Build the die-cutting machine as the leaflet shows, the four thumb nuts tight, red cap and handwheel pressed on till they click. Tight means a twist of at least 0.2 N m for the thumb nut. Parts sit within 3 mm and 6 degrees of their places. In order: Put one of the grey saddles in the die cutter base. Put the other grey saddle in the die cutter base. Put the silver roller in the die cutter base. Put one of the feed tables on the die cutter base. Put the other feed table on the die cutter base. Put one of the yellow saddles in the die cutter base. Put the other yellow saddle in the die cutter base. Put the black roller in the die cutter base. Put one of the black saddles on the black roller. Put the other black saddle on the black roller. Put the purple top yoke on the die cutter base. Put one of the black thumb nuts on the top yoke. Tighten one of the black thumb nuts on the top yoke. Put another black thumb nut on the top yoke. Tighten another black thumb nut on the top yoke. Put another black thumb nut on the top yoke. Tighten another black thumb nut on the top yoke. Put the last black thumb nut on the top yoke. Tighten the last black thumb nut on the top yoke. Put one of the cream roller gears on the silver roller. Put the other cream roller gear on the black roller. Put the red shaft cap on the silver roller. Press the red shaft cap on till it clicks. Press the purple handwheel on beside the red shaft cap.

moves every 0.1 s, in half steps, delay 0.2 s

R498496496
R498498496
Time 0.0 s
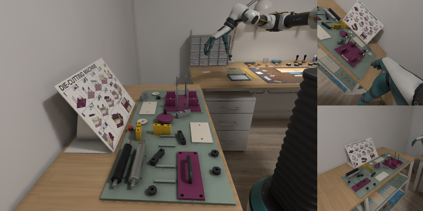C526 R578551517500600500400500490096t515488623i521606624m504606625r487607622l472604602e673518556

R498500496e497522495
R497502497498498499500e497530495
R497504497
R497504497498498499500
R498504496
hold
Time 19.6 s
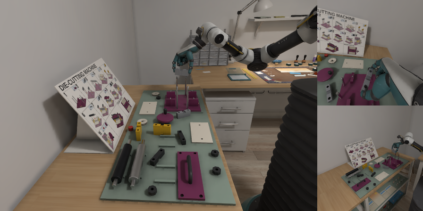C526 R525565483485593467410500543044t516505624i516584625m506545563r490543556l478542550e625560497

R491506441500464500500
R491506447500468503500
R495508455499472502500
R498508470500482500500
R501504483500490500500
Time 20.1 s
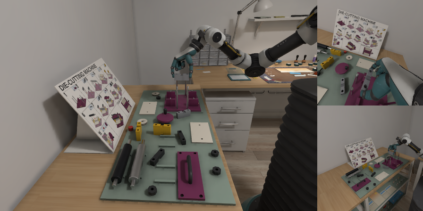C526 R523568469495593464401500514044t516505624i516584625m506545563r490543556l478542550e619565489

R501500493
hold
hold
hold
hold
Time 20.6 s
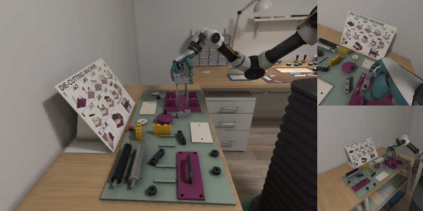C526 R523569466497593464400500508044t516505624i516584625m506545563r490543556l478542550e618566487

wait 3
Rt501531496i502470494
hold
hold
R503498490
R504500483
R504500475
R504500475502500501500
R504500483
R502500491
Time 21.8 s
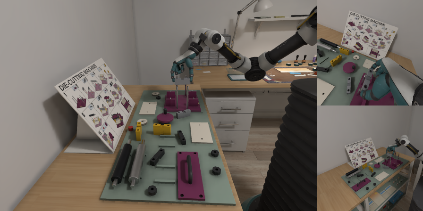C526 R523570463497593464400500508044t516505624i516584625m506545563r490543556l478542550e617568483

R503500497
R501502498
R501506498
R503508497
R503506497
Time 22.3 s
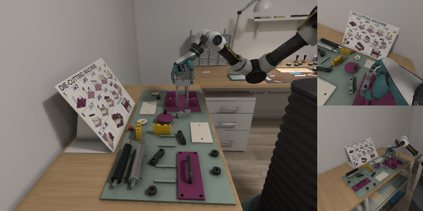C526 R523571462497593464400499508044t516505624i516584625m506545563r490543556l478542550e618570482

hold
R501500498
hold
hold
hold
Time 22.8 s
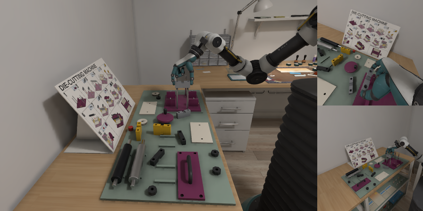C526 R523573461497593464400499508044t516505624i516584625m506545563r490543556l478542550e618570481

R504504498
R504514498
R501530498
R501544498
R503552497
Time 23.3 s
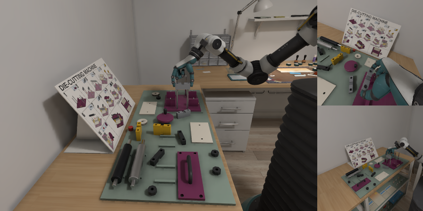C526 R523577462497593464400499508044t516505624i516584625m506545563r490543556l478542550e620571481

R503554497
R501554498
R501552498
R503550497
R501544498
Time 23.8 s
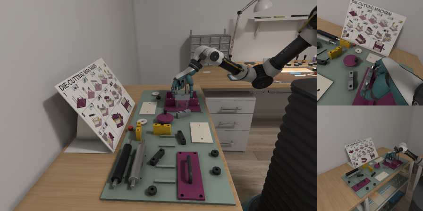C526 R523592461497593464400500508044t516505624i516584625m506545563r490543556l478542550e625576477

R501534498
R503524500
R504514498
R503506497
hold
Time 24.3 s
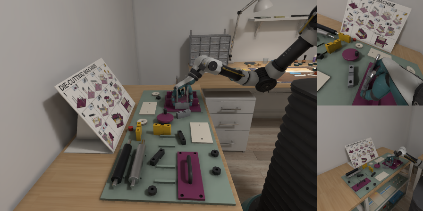C526 R523601462497593464400499508044t516505624i516584625m506545563r490543556l478542550e627578475

hold
Rt500523499i501477497
Rt500508500i500492500
Rt500499500i500501500
Rt500497500i500503500
Rt500496500i500505500
Rt500494500i500509500m500499505r500498504l500498504
Rt499498500i500507500m500498507r500499504l500499503
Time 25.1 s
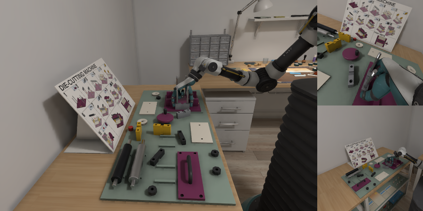C526 R523602461497593464400499508050t516501624i515587625m506545563r490543556l478542550e627578475

Ri500503500m500498507r500498507l501498505
R501496498t500502500m500500506r500500504l501499503
R501492498m500500503r500500503
R501484498t500501500m500501503r500500502l500500502
R501472498m500501503r500500502
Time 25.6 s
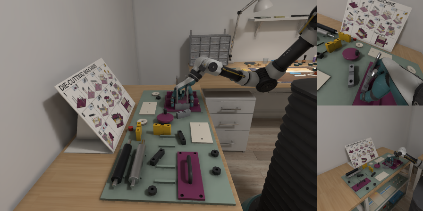C526 R523601461497593464400499508053t515500624i515594625m506543572r490541563l478539556e627578475

R501462498m500501502r500500502l500500502
R501456498
R501454498r500499501l501500501
R501454498l501500501
R501452498
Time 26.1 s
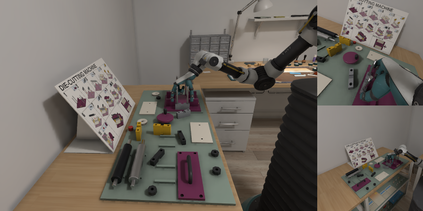C526 R523593461497593464400499508053t515500624i515594625m506544575r490541565l478539559e625576477

R501452498
R501454498
R503454497
R501454498
R501454498
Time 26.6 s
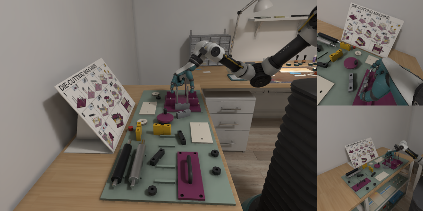C526 R523581461497593464400499508053t515500624i515594625m506544575r490540566l479539559e621573480

R501456498
R503466497
R503476497
R503486497
hold
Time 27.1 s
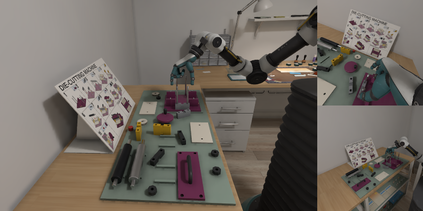C526 R523572461497593464400499508053t515500624i515594625m506544575r490540566l479539559e618570482

hold
hold
R502500494503498500500t500504500i500497500m500500499
R502502488507496501500t500510501i500491501m500500498r500500498l500500499
R501506480513490503500t500504500i500496500m500500499r501500500l500499500
R501512473517484504500t500497500i500502500m500500501r500500501l500500501
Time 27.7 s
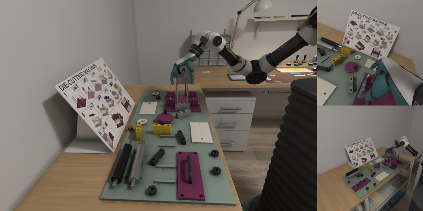C526 R523572461497594466400499506047t515504625i515590626m506544574r490540565l479539559e617571480

R502516466523480503500m500500501r500500501l500500501
R502520463525478504500
R503520461525478504500
R503520461526478503500
R503522461527478504500
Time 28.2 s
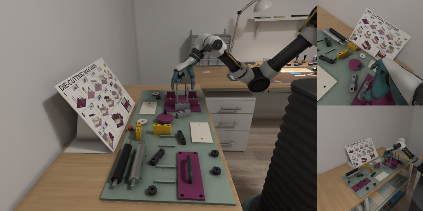C526 R523578453498599485401496488051t515502625i515592626m506544574r490540566l478539560e614576464

R503524464526478506500
R504532470526478506500
R503536477525478504500
R503540487523480503500
R502538494520482503500
